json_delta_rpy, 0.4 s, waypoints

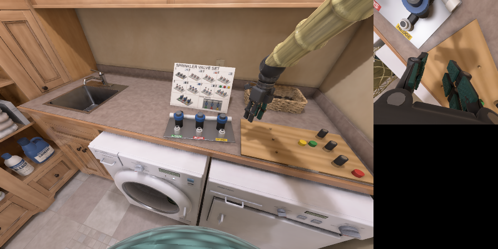R 698 -262 163, -1 0 -100, 47 -88 0, 43. Base. Camera 135 8 558, 76 7 -65, 10 -100 0

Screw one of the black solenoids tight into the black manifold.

{"arm": {"position": {"x": -17.8, "y": -47.7, "z": 27.6}, "rotation": {"roll": 0.0, "pitch": -0.1, "yaw": 15.1}}, "base": {"forward": 0.0, "left": 0.1, "turn_left": 0.0}}
